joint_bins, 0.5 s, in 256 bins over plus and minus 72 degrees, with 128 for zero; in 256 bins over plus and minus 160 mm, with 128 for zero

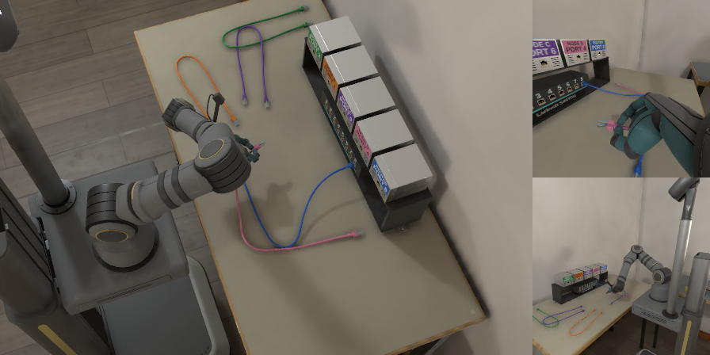R joints 17 59 66 132 70 -99 28, 416 136 883, 69 12 -72, 18 -98 0, 0, tips 14 32 91, 16 47 93, 5 38 53. Torso joints 548. Base. Camera 133 -627 2351, 17 42 -89, 94 -35 2

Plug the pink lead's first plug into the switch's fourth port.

123 135 113 98 108 137 126 0 128 128 128 128 128 128 128 128 128 129 128 128 128
